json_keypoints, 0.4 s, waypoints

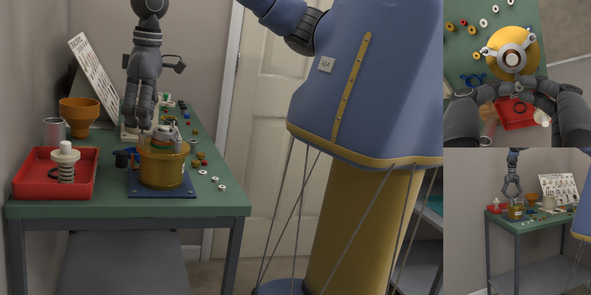R 712 -36 142, 0 0 -100, 59 81 0, 5, tips 0 -15 158, 15 13 160, -15 13 159. Camera 1015 742 400, -53 -78 -33, -85 52 13
{"arm": {"points": [712.4, -35.7, 262.3, 704.9, -45.9, 142.3, 719.9, -25.4, 142.3], "thumb": [0.0, -15.1, 158.1], "index": [15.2, 12.8, 159.8], "middle": [-15.2, 12.9, 159.5]}}

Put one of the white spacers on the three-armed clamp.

{"arm": {"points": [712.7, -35.4, 249.0, 706.0, -44.3, 129.0, 719.1, -26.4, 129.0], "thumb": [0.0, -13.8, 157.8], "index": [15.2, 11.1, 159.3], "middle": [-15.2, 11.3, 158.5]}}
